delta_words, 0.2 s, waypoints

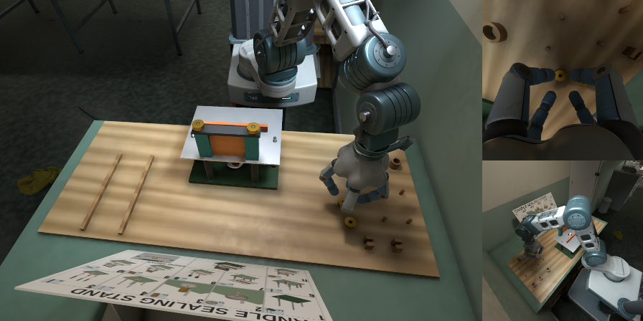R 218 579 346, 1 100 0, -40 0 -92, 41, tips 0 -30 157, 30 0 157, 0 30 157, -30 0 157. Base. Camera 1500, -4 78 62, 100 6 0

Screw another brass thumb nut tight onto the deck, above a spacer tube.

R down 22 away 4 ccw 1 close 1i500500500m500500500r500500500 B500500500
